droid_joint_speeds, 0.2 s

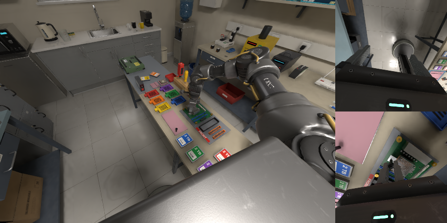R joints 92 41 -124 81 -58 6 -102, 555 -396 82, 0 0 -100, 80 -60 0, 15. L joints -30 139 34 102 -73 39 136, 478 416 437, 0 0 -100, 0 -100 0, 110. Torso joints 869. Base. Camera 121 -30 701, 59 -25 -77, -39 -92 0

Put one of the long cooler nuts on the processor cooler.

[-0.05, -0.02, -0.01, -0.06, 0.04, 0.00, -0.02, 0.92, -0.01, 0.00, 0.00, -0.01, 0.00, 0.00, -0.01, 0.00, 0.000, 0.000, 0.000, 0.00]
